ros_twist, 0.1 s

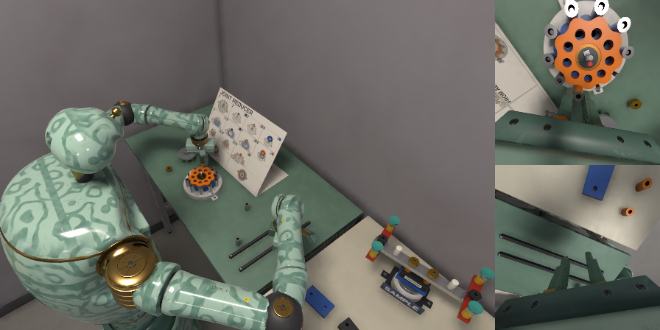R 468 -281 115, 0 0 -100, -81 -59 0, 30. L 488 249 69, 0 1 -100, -81 59 0, 17. Base. Camera 81 -624 1002, 42 57 -71, 80 -60 0

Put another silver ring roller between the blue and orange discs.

right_twist: {linear: {x: 0.000, y: 0.000, z: 0.000}, angular: {x: 0.00, y: 0.00, z: 0.00}}
right_gripper: {position: 0.030}
left_twist: {linear: {x: 0.000, y: 0.000, z: 0.000}, angular: {x: 0.00, y: 0.00, z: 0.00}}
left_gripper: {position: 0.000}
cmd_vel: {linear: {x: 0.000, y: 0.000}, angular: {z: 0.00}}
